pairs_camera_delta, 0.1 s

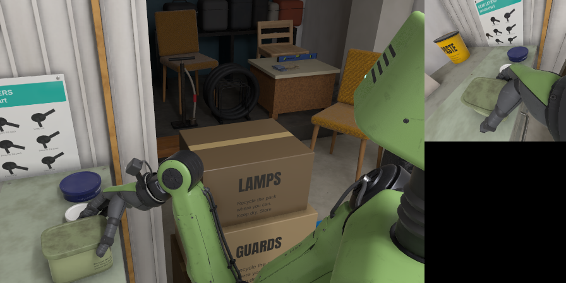R -231 178 693, -57 82 -12, -54 -26 80, 96, tips 15 -16 120, 21 108 123, 4 108 125, -13 107 121. Camera 1483, 0 -89 -45

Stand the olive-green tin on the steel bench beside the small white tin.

position x=+2 y=-13 z=-4 rotation rx=+0.5 ry=+0.0 rz=+1.1 thumb thumb_x=+0 thumb_y=+3 thumb_z=+2 index index_x=+0 index_y=-1 index_z=+1 middle middle_x=+0 middle_y=+1 middle_z=+0 ring ring_x=+0 ring_y=+1 ring_z=+0
